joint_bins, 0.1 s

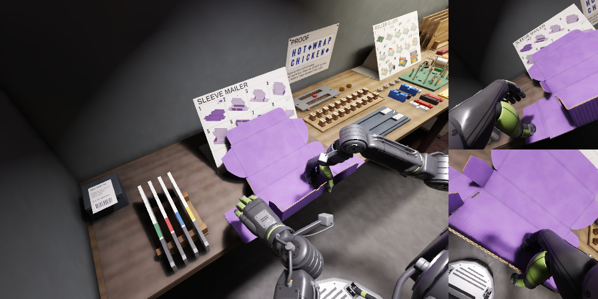R joints 23 17 -42 109 19 -99 46, 395 -64 833, -33 6 -94, 94 3 -33, 57, tips 15 9 124, 21 80 125, 4 81 124, -13 81 121, -27 83 109. L joints -11 54 -28 138 -15 -55 74, 386 215 902, 42 -14 -90, -91 -7 -42, 61, tips 15 -9 124, 21 -84 125, 4 -85 126, -12 -85 122, -28 -87 109. Torso joints 467. Base. Camera 116 441 1495, 64 -34 -69, -52 -85 -7

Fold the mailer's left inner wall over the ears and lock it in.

128 128 128 128 128 128 128 163 128 128 128 128 128 128 128 128 128 128 128 128 128 128 128 109 115 135 119 86 146 143 161 128 128 128 128 128 128 128 128 128 128 128 128 128 128 128 128 128 128 128
